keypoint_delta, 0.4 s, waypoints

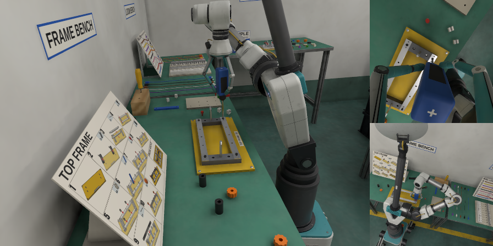R 122 361 966, 0 100 0, 100 0 3, 39, tips 0 -22 197, 23 12 198, -26 16 198. Base. Camera 510, -3 46 89, 100 7 0

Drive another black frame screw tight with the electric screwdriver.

R500502500514499501485499500t499507498i475499493m525488492 B500500500
